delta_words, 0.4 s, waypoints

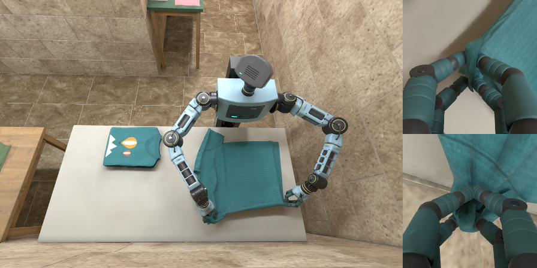R 89 1121 -6, 33 82 -47, 82 0 57, 0, tips 19 0 130, 19 7 133, -19 4 132, -19 -14 132. L 549 1146 75, -41 82 -40, -70 0 71, 0, tips 19 5 132, 19 -9 132, -19 -8 133, -19 8 133. Base. Camera 1226, 3 91 40, 100 -3 0

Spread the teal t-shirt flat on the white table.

R down 9 near 3 cw 1t500536466i500449439m500451438r500552444 L down 5 near 2 tipaway 1 tipright 1t500459463i500552439m500551438r500449438 B500500500
